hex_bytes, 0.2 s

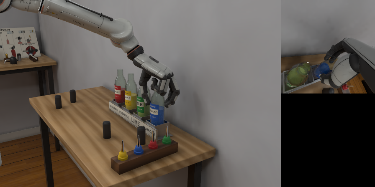R 63 370 1071, -1 100 0, 99 1 -16, 52, tips 20 29 176, 34 102 178, 9 104 177, -14 61 79, -31 60 72. Base. Camera 507, 0 30 95, 100 1 0

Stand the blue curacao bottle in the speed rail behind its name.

80080080080080080089980C7C77FF80083D8018008318008037EE83F7FE7EE829800800800
